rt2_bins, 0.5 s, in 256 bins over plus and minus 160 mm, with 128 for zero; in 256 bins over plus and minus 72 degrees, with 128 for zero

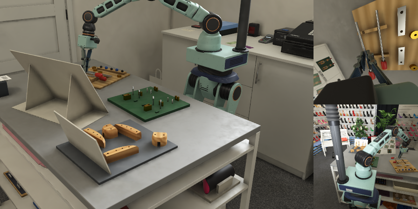R 599 -384 80, 24 8 -97, -91 -32 -26, 7. Base. Camera 1454 1177 638, -61 -69 -40, -75 66 1

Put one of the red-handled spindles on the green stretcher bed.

0 105 228 143 120 134 157 255 128 128 128
